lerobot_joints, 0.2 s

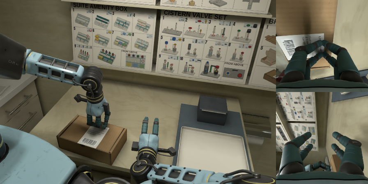R joints 96 68 -134 138 -36 -63 -64, 497 -183 112, 97 22 -10, -9 -2 -100, 52, tips 19 -34 131, 19 34 131, -19 35 131, -19 -34 131. L joints 111 17 -112 93 -76 71 70, 479 19 79, 11 -1 -99, 99 -3 11, 0, tips 18 5 131, 19 -5 130, -19 -3 130, -19 7 131. Torso joints 658. Base. Camera -126 -350 690, 79 28 -55, 35 -94 2
{"right_j1.pos": 96.3, "right_j2.pos": 68.4, "right_j3.pos": -134.0, "right_j4.pos": 138.4, "right_j5.pos": -36.4, "right_j6.pos": -63.5, "right_j7.pos": -63.5, "right_grip.pos": 46, "right_thumb_x.pos": 18.5, "right_thumb_y.pos": -34.2, "right_thumb_z.pos": 131.4, "right_index_x.pos": 18.6, "right_index_y.pos": 33.9, "right_index_z.pos": 131.4, "right_middle_x.pos": -18.6, "right_middle_y.pos": 34.5, "right_middle_z.pos": 131.4, "right_ring_x.pos": -18.6, "right_ring_y.pos": -34.0, "right_ring_z.pos": 131.4, "left_j1.pos": 111.4, "left_j2.pos": 16.6, "left_j3.pos": -112.4, "left_j4.pos": 93.4, "left_j5.pos": -75.8, "left_j6.pos": 71.2, "left_j7.pos": 69.8, "left_grip.pos": 0, "left_thumb_x.pos": 18.4, "left_thumb_y.pos": 5.2, "left_thumb_z.pos": 131.0, "left_index_x.pos": 18.6, "left_index_y.pos": -5.1, "left_index_z.pos": 129.6, "left_middle_x.pos": -18.6, "left_middle_y.pos": -3.4, "left_middle_z.pos": 129.6, "left_ring_x.pos": -18.6, "left_ring_y.pos": 6.8, "left_ring_z.pos": 131.3, "t1.pos": 658.2, "forward.pos": 0.0, "left.pos": 0.0, "turn_left.pos": 0.0}

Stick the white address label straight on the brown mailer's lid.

{"right_j1.pos": 96.3, "right_j2.pos": 68.3, "right_j3.pos": -133.9, "right_j4.pos": 138.4, "right_j5.pos": -36.2, "right_j6.pos": -63.6, "right_j7.pos": -63.6, "right_grip.pos": 47, "right_thumb_x.pos": 18.5, "right_thumb_y.pos": -34.3, "right_thumb_z.pos": 131.4, "right_index_x.pos": 18.6, "right_index_y.pos": 33.7, "right_index_z.pos": 131.4, "right_middle_x.pos": -18.6, "right_middle_y.pos": 34.9, "right_middle_z.pos": 131.1, "right_ring_x.pos": -18.6, "right_ring_y.pos": -34.3, "right_ring_z.pos": 131.5, "left_j1.pos": 111.0, "left_j2.pos": 16.5, "left_j3.pos": -112.5, "left_j4.pos": 93.5, "left_j5.pos": -75.6, "left_j6.pos": 71.1, "left_j7.pos": 69.8, "left_grip.pos": 0, "left_thumb_x.pos": 18.4, "left_thumb_y.pos": -12.8, "left_thumb_z.pos": 121.0, "left_index_x.pos": 18.6, "left_index_y.pos": 16.9, "left_index_z.pos": 116.6, "left_middle_x.pos": -18.6, "left_middle_y.pos": 18.6, "left_middle_z.pos": 115.6, "left_ring_x.pos": -18.6, "left_ring_y.pos": -20.2, "left_ring_z.pos": 115.3, "t1.pos": 657.9, "forward.pos": -0.1, "left.pos": 0.0, "turn_left.pos": 0.0}
